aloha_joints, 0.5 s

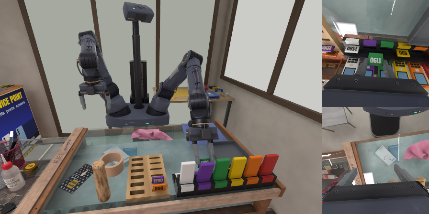R joints -51 10 -39 103 -14 74 17, 387 -182 1101, 0 0 -100, 0 100 0, 110. L joints 8 40 6 76 -39 32 20, 687 285 1006, 57 3 -82, -6 100 0, 43. Torso joints 531. Base. Camera 1100 83 1405, -91 8 -40, 8 100 2
[0.137, 0.694, 0.110, 1.321, -0.679, 0.558, 0.348, 0.39, -0.894, 0.180, -0.674, 1.795, -0.238, 1.292, 0.298, 1.00, 0.531, 0.000, 0.000, 0.000]

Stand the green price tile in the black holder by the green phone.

[0.235, 0.740, 0.146, 1.260, -0.641, 0.542, 0.237, 0.35, -0.894, 0.181, -0.674, 1.795, -0.238, 1.292, 0.299, 1.00, 0.531, 0.000, 0.000, 0.000]
